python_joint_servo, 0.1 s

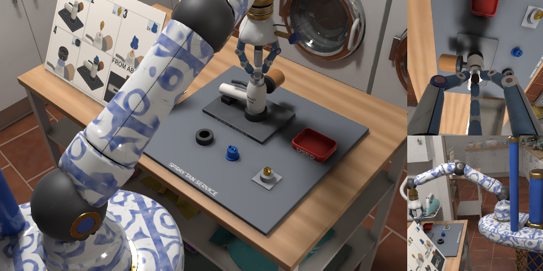R joints -15 52 39 63 -30 75 -134, 548 325 1012, 0 0 -100, -100 -6 0, 21, tips 0 -19 147, 16 9 146, -16 9 147. Torso joints 570. Base. Camera 88 -527 1699, 25 69 -68, 92 -39 -5
arm.servo_j([-0.254, 0.902, 0.676, 1.092, -0.531, 1.312, -2.335])
arm.gripper.move(0.021)
arm.move_thumb(0.000, -0.019, 0.147)
arm.move_index(0.016, 0.009, 0.146)
arm.move_middle(-0.016, 0.009, 0.147)
torso.move(0.570)
base.move(0.000, 0.000, 0.000)

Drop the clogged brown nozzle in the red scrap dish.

arm.gripper.move(0.012)
arm.move_thumb(0.000, -0.014, 0.147)
arm.move_index(0.013, 0.008, 0.146)
arm.move_middle(-0.011, 0.006, 0.147)
